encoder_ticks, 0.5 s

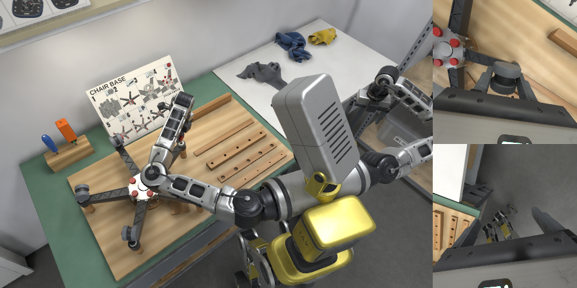R joints 134 89 -109 122 -76 110 -110, 300 -380 257, 0 0 -100, -57 -82 0, 110. L joints 83 53 -72 91 72 -108 70, 492 342 190, 6 24 -97, 60 -79 -16, 49. Torso joints 377. Base. Camera -231 401 1124, 55 -18 -81, -31 -95 -1
3569,3065,807,3439,1186,3305,801,110,2992,2650,1227,3088,2872,823,2846,49,377,0,0,2048

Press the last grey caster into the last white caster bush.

3569,3065,807,3439,1186,3305,801,110,2965,2653,1221,3094,2859,850,2853,39,377,0,0,2048
